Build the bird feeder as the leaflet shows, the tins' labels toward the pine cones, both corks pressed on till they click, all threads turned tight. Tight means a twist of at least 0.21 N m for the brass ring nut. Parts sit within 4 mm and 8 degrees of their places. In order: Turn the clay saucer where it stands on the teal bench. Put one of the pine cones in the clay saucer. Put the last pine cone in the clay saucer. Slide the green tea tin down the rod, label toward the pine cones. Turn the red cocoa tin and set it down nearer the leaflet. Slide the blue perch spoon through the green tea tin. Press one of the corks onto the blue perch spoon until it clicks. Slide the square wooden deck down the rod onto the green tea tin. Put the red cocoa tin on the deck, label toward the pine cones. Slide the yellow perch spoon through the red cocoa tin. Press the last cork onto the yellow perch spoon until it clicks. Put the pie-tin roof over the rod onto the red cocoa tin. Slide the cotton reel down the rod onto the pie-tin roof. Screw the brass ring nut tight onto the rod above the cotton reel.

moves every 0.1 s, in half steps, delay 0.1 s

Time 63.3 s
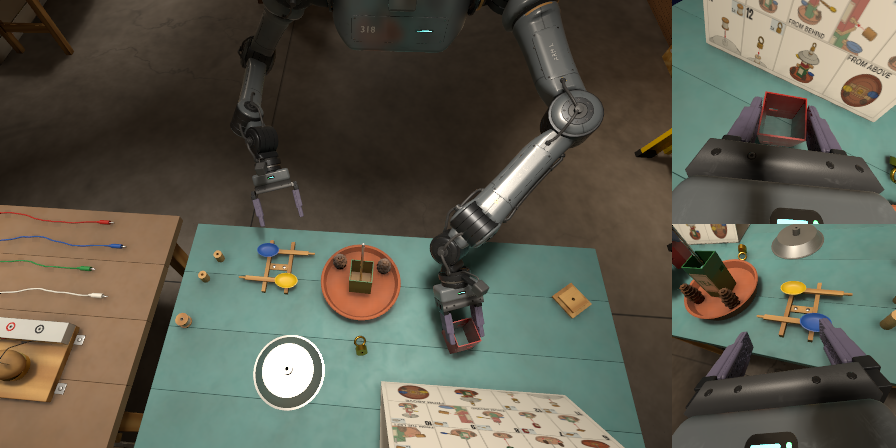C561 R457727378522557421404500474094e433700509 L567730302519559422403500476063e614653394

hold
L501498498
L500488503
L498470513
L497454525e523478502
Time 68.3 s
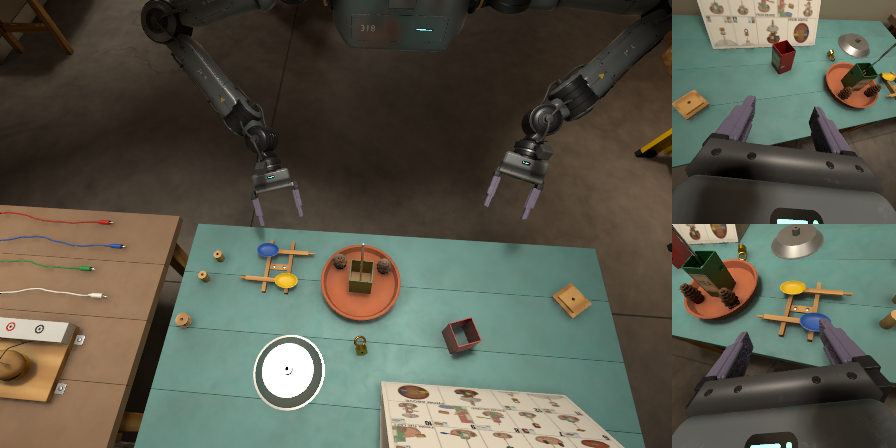C561 R457727378522557421404500474094e390650477 L592700367466557425409501541076e678632457

Re497486483
Re497484483
hold
hold
hold
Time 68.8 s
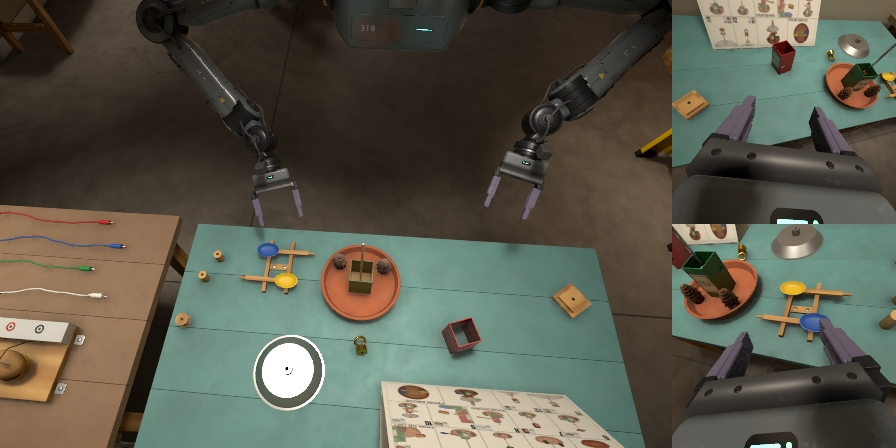C561 R457727378522557421404500474094e389647474 L592700367466557425409501541076e678632457

R500500500
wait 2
R497500498502492501500
R495502494503484502500
R489502487506476505500
R488504486508470506500
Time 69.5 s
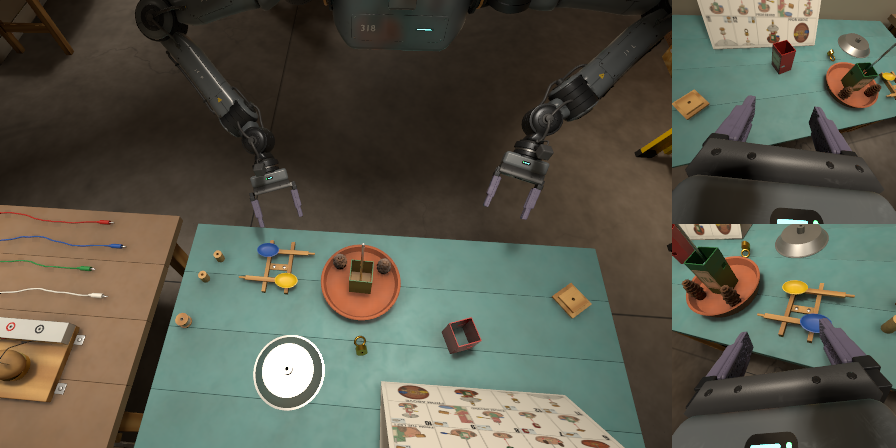C561 R456728378527559424406499466094e389645474 L592700368466557425409500541076e678632457

R486502485508466506500
R486502485508464506500
R486504485506464505500
R487504483505464504500
R486504485505464504500
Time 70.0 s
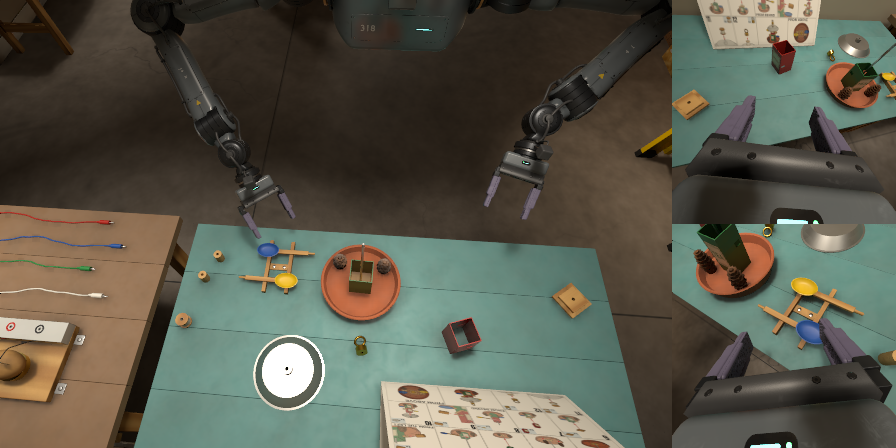C561 R452729373546565440422498437094e389643471 L592700368466557425409501541076e678632457

R486502485505464504494
R486500485503464502500
R486502485502464501488
R485502487503462500500e513502455
R485502487501462498484e516500445
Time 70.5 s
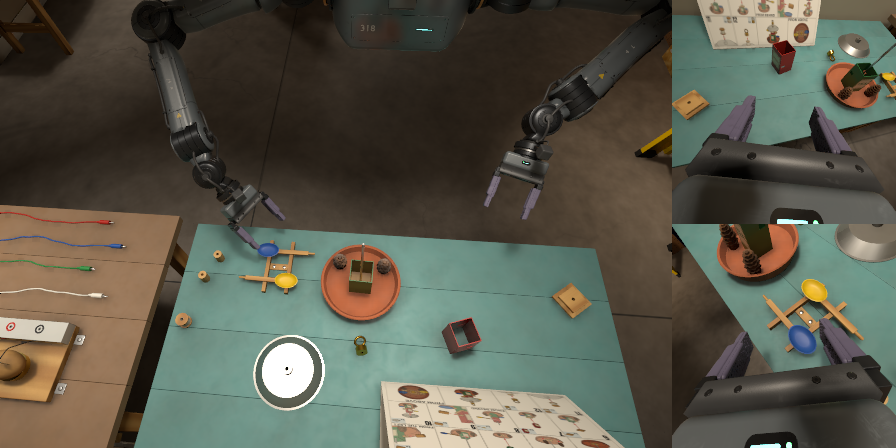C561 R448729369562568461448499414084e391645461 L592700368466557425409501541076e678632457

R485502484500464497500
R485504487500464497490
R486502489501464496500
R487500488501466496494
R488500489500472497500
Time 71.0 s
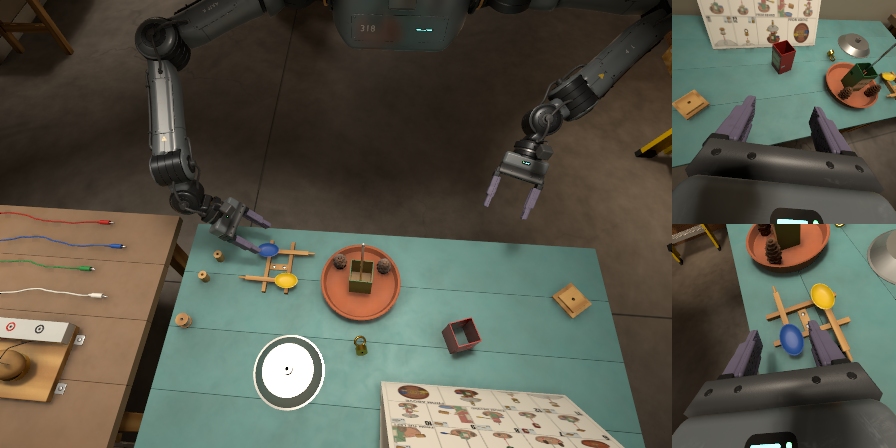C561 R444730366575565488484500401060e399645443 L592700368466557425409501541076e678632457

R492500491500480497500
R494500498
R497500500500496500500
hold
hold
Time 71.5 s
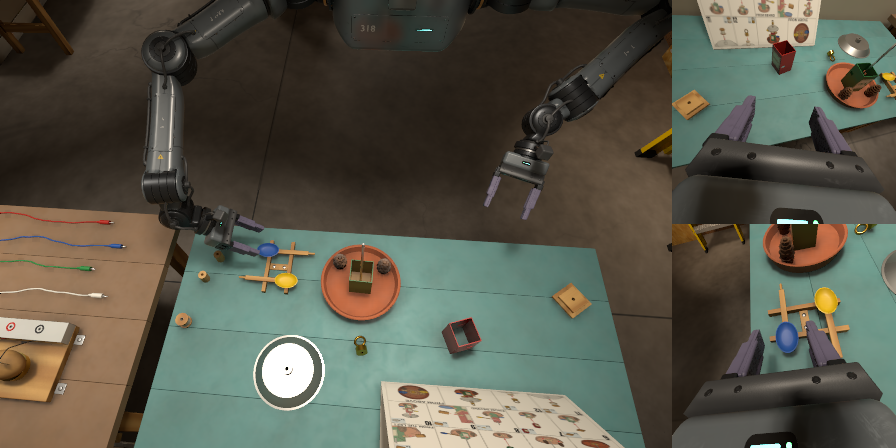C561 R442729365577564495493500400060e403644436 L592700368466557425409500541076e678632457

R508518499
R517534497
R523542499500502500500
R523542499
R517538500
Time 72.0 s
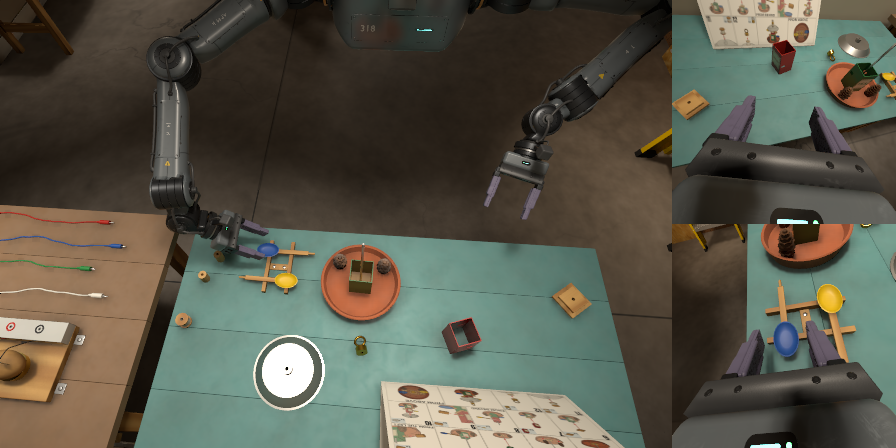C561 R446738364577564494493500400060e405649434 L592700368466557425409501541076e678632457

R514530498
R508518499e505502494
hold
hold
R502502501500502503472
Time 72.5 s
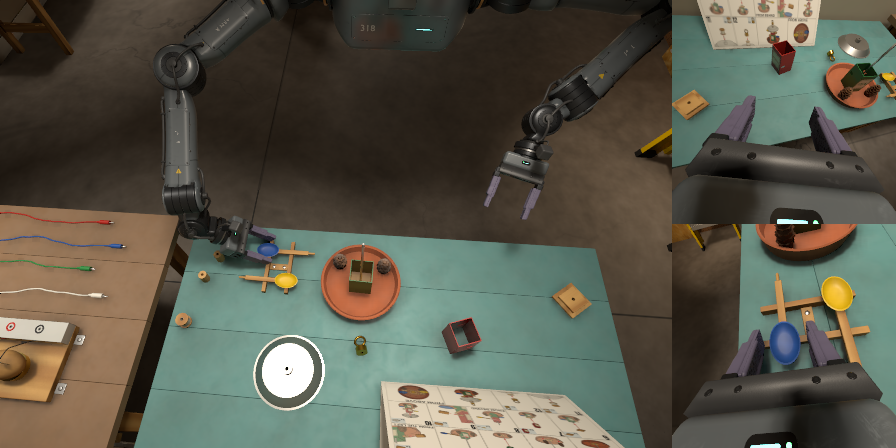C561 R448742364577564494492500400060e407650433 L592700367466557425409500541076e678632457

hold
R502502501500500500500
hold
hold
hold
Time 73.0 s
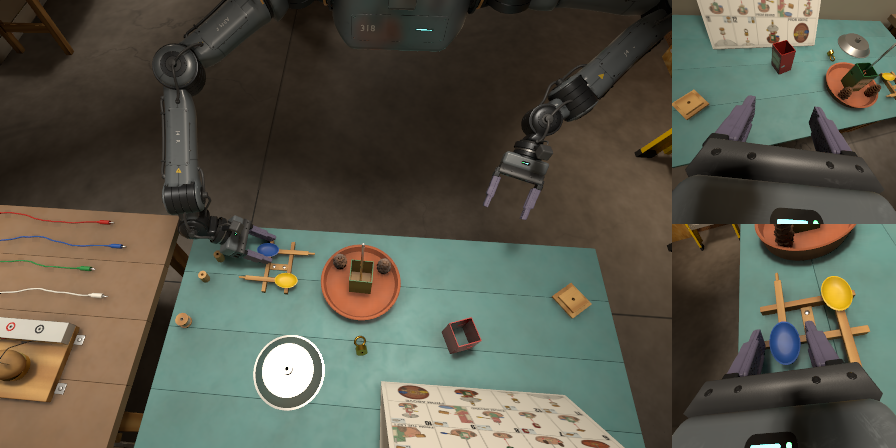C561 R448742364576564494492500400043e407650433 L592700367466557425409500541076e678632457

hold
hold
R500502500500500500491
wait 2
R504478498
R510456490
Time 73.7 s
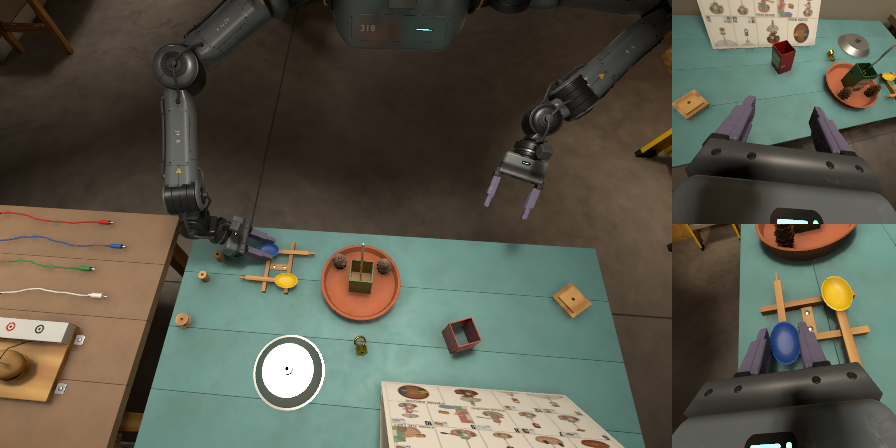C561 R449740364576564494492500400039e406649434 L592700368466557425409501541076e678632457

R528452461500502500500
R551464438500504500500
R565474426
R565480426500504500500
R551484441
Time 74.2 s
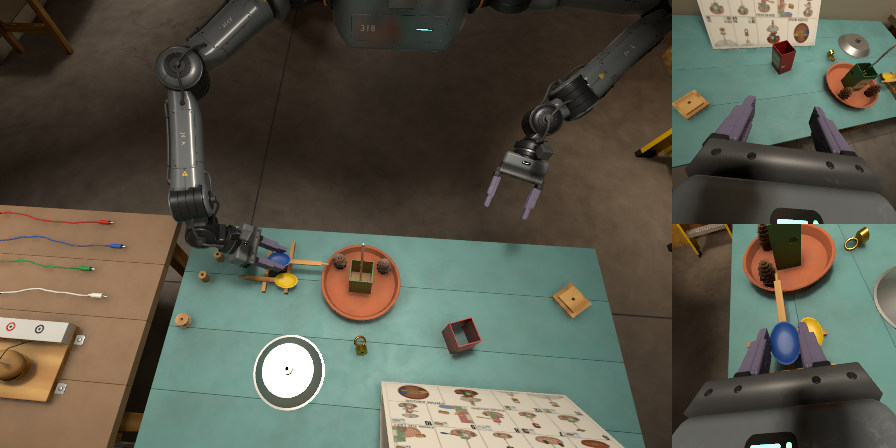C561 R462731348576564492490501401039e414647424 L592700367466557425409501541076e678632457

R532490459
R515496479498502499500
R505498494
hold
hold
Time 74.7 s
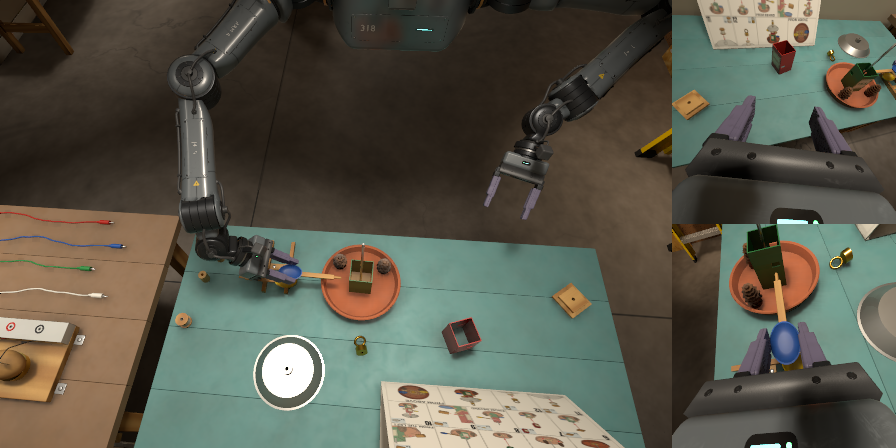C561 R466729343576564491488500401039e418648420 L592700368466557425409500541076e678632457

hold
hold
R512500497
R526498492499498502500
R536498492
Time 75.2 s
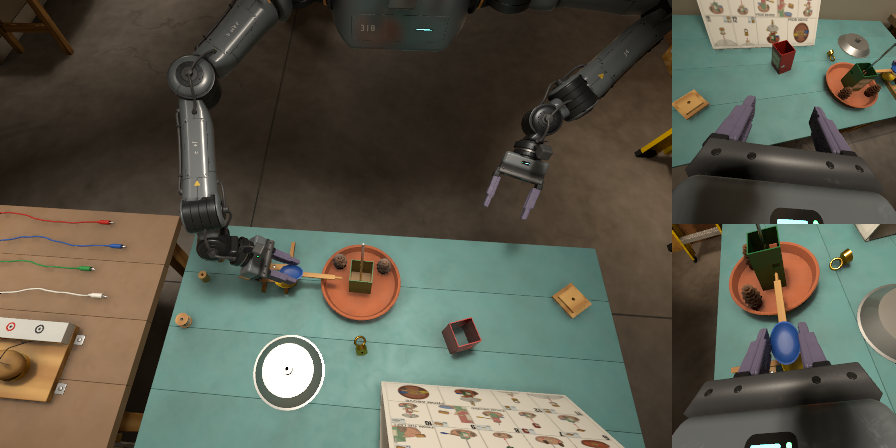C561 R470729342576564491489499401039e419648419 L592700368466557425409501541076e678632457

R535498493499500502500
R535500496
R537500497
R537500497
R537500497
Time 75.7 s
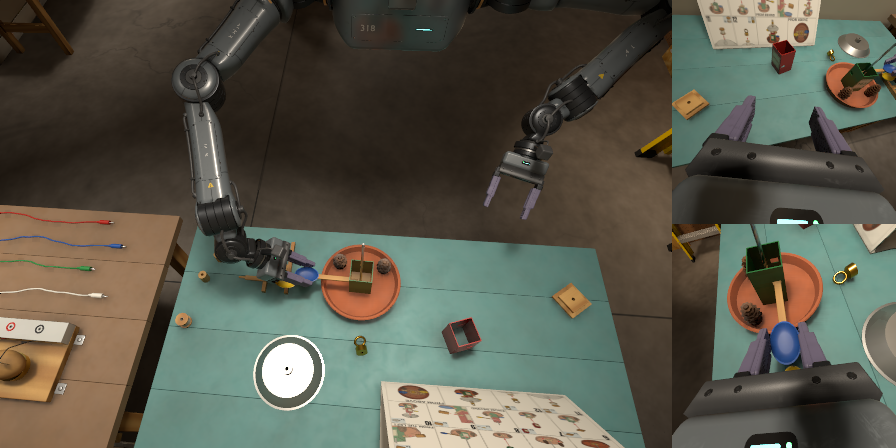C561 R479729341576565491489499401039e421649418 L592700368466557425409501541076e678632457

R537500497
R537500497
R537500497
R536500495
R534500495
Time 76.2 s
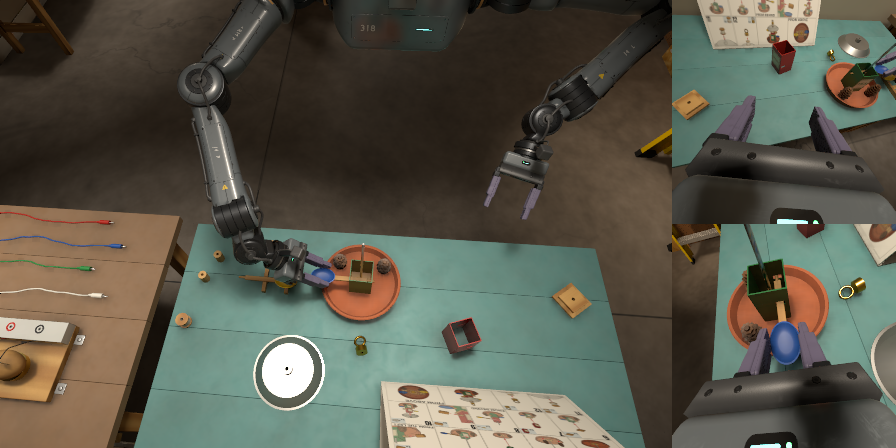C561 R490729340576565491489499401039e424650416 L592700368466557425409501541076e678632457

R530500497
R518500499
hold
hold
hold
hold
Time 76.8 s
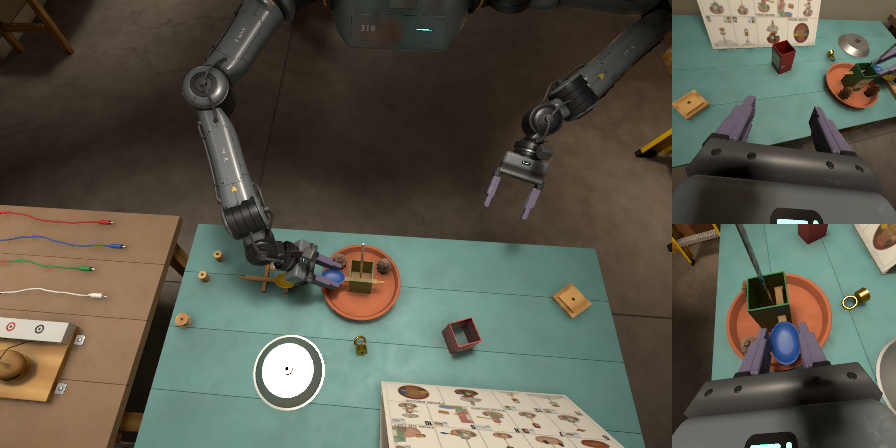C561 R493729339576565491489499401039e426651415 L592700368466557425409501541076e678632457

hold
R497498500
hold
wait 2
R502500501500500500517
hold
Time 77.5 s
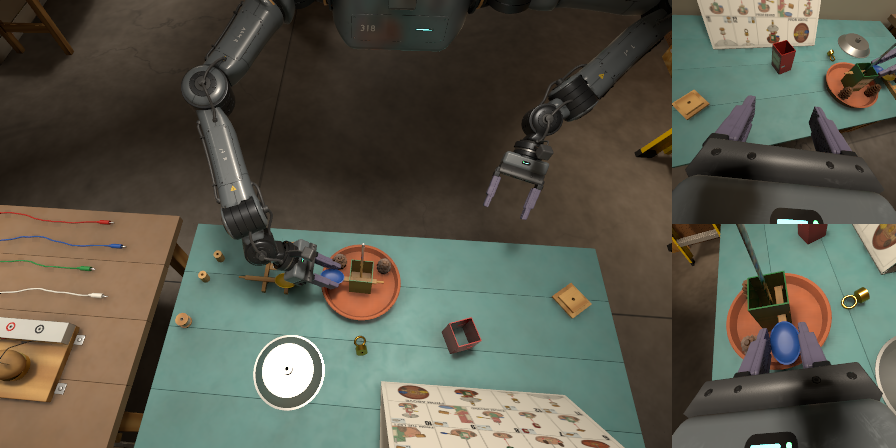C561 R493729339576565491489499401039e426651416 L592700368466557425409501541076e678632457

R500500500
hold
hold
hold
R497498500
R484482501
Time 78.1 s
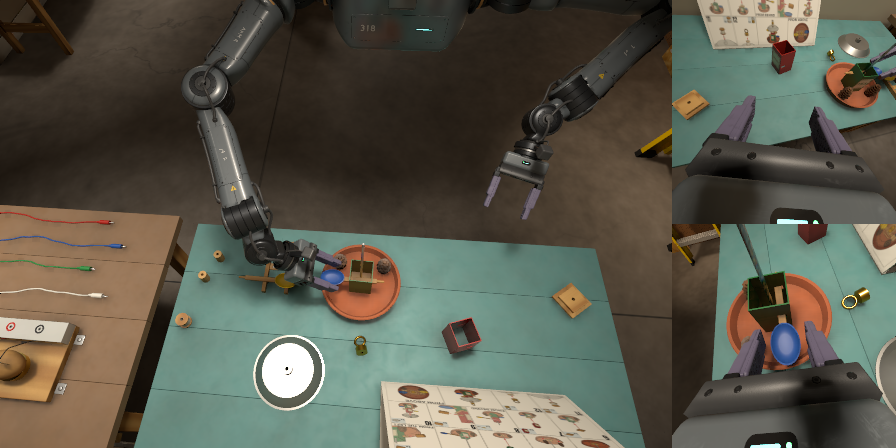C561 R493729339576565491489499401056e426651416 L592700368466557425409501541076e678632457

R466466502
R445460504500506500500
R428468509502516501500
R417486511500526503500
R408504510500532503500
